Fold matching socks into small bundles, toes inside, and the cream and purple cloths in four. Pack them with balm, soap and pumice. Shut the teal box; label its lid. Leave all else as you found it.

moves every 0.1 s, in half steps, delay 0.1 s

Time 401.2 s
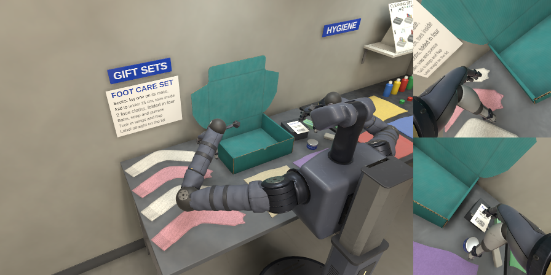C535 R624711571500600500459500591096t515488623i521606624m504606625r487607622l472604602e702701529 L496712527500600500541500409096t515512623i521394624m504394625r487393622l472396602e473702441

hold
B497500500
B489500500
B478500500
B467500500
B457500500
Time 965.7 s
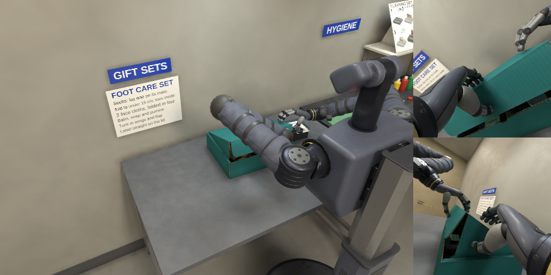C535 R593706564424554464438423513060t515509624i521584625m504584625r488584622l473587609e692656539 L557703538482587545532549419069t515496624i521411625m504411625r487413622l472411609e508629481

L499504502505500503500l500499500
L499506502506500501500t500497500i500501500r500503500l500502500
L498506504508500502500r500501500l500499500
L498506504507500504500r500502500l500501500
L501508503507500504500m500501500r500499500l499498499
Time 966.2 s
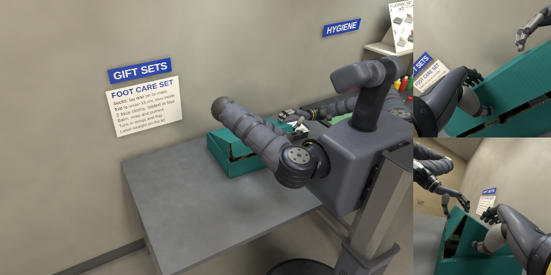C535 R593706564424554464438423513060t515509624i521584625m504584625r488584622l473587609e692656539 L557704538481585550531553421070t515496624i521412625m504411625r487413621l473412610e508631482

L499508502507500504500i500501500m501500500r500502500l499500500
L499506502507500504500t500492501i500503501m500502500r500505500l499502499
L498506504507500504500t501490500i500504500l499501499e503522504
L498506504508500502500i500504500m500502500
L499508502506500501500t500501500i500500499r500497500l500495499
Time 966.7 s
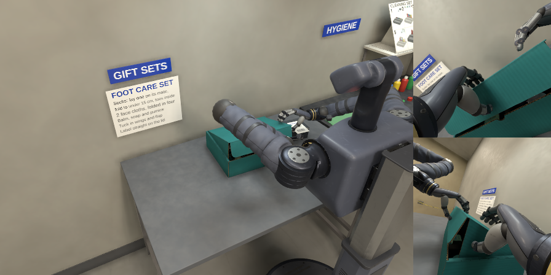C535 R593706564424554464438423513060t515509624i521584625m504584625r488584622l473587609e692656539 L557706539478581555529559425063t515491624i521414626m504413625r487417621l473416609e510635483

L500508500505500503500t500502500r500496500
L500508500505500503500l500497500e496524500
L500508500505500503500e490528497
L500508500505500503500r500501500e496530498
L500508500506500501500t501499501r500501500e502522501
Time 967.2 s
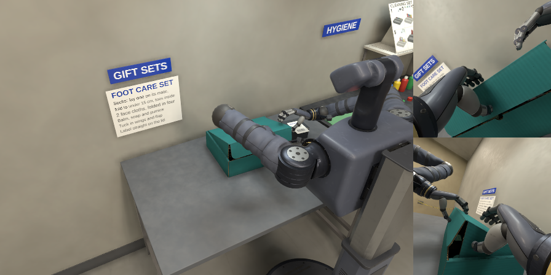C535 R593706564424554464438423513060t515509624i521584625m504584625r488584622l473587609e692655539 L557707539477578559528563428065t514494624i521414625m504414625r487413621l473411609e509640484

Re504502497 L499508502506500501500e502514501
L499506502t501497501e500514500
L500508500504500502500t501499500i500502501r500503500l500503500e496518500
Lt501494500i500505501m500502500r500506500l500507500e495522496
L497504501502498501500t501493500
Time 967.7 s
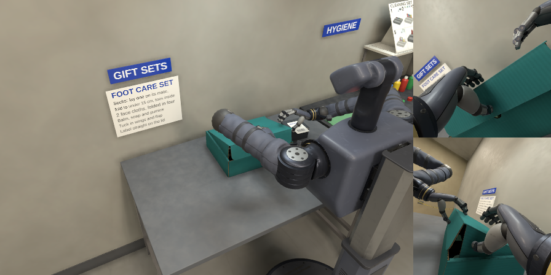C535 R593706564424554464438423513060t515509624i521584625m504584625r488584622l473587609e692656539 L557709539476575562527566430065t515494625i521414625m504414625r487414621l473412609e509645484

Li500504500e499514497
L499502502502500501500t500499500i500497500m500499500r500495500l500495500
Lm500499500
hold
Ll500498500
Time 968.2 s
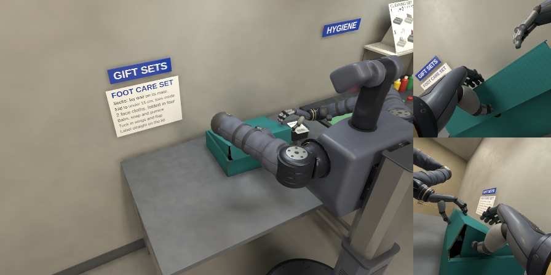C535 R593706564424554464438423513060t515509624i521584625m504584625r488584622l473587609e692656539 L557709539475574562527567431063t515493625i521414626m504415625r487414621l473413609e508648483

Ll500499500
hold
L499500502t500498500
L499498502t500500499i500499500r500502500l500502500
L499496502498502499500t500495500i500502500m500502500r500505500l500505500
L498496504t501492500i500503500
L496494503498500499500m500503500r500504500l500503500
L496494503496500498500t501492500i500503500m500503500r500503500l500502500
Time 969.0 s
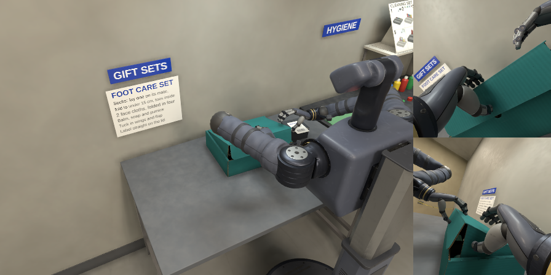C535 R593706564424554464438423513060t515509624i521584625m504584625r488584622l473587609e692656539 L557709539476575562527566430061t515492624i521416626m504416625r487418621l473416609e507647482

L498494504496500498500t500493500i500503500r500503500l500503500
L498494504496500498500t500493500i500503500m500503500r500503500
L498496504i500503499m500503499r500503500l500503500
L498496504500502500500t500495500i500502500r500502500
L498498504502502501500t500499500i500499500m499500500r500499500l500499500
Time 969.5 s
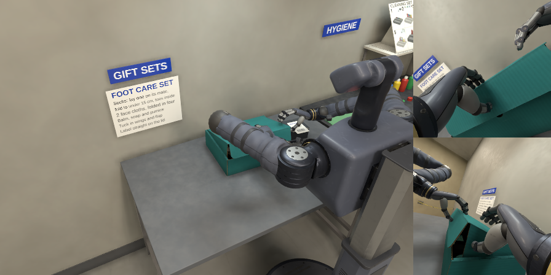C535 R593706564424554464438423513060t515509624i521584625m504584625r488584622l473587609e692656539 L556707539477577559528563428054t515488625i521419626m504419625r487421622l473420609e506645481

L498498504504500502500t500499500i500499501m500499501r500499500l500499500
L498500504504500502500t500499500
L498500504504500500500i500501500m501500500r500501500l500501500
L498500504504500500500m500501500
L498500504505500503500i500501499r500498500l499497500
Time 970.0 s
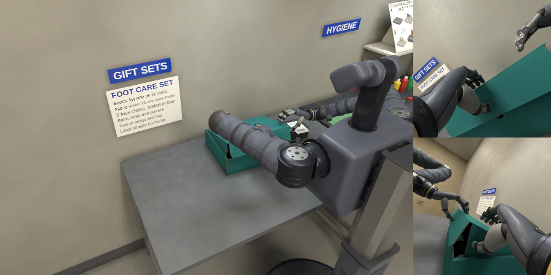C535 R593706564424554464438423513060t515509624i521584625m504584625r488584622l473587609e692656539 L556706540477576561527565429055t515489625i521418626m504418626r487421622l473420609e505645481

L498498504505500503500t500494499i500501499m500502499
L498498504505500503500t500499500m500501500l500498500
Lt500494500i500503500m500502500
L499502502504500502500t500499500i500500501m499500500e495510497
Lm500499500e494518495
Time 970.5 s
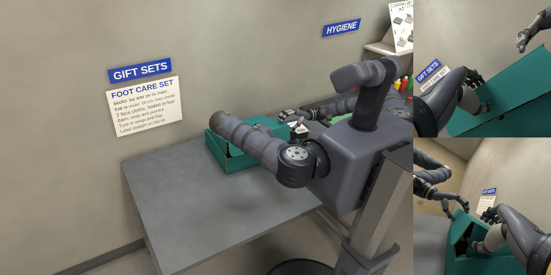C535 R593706564424554464438423513060t515509624i521584625m504584625r488584622l473587609e692656539 L556706541476573564526569432052t515487624i521421625m504420625r487419622l473418609e506646482

Li500499500m500499500
L499500502502500501500e495512496
Lt500498500e495512496
hold
hold
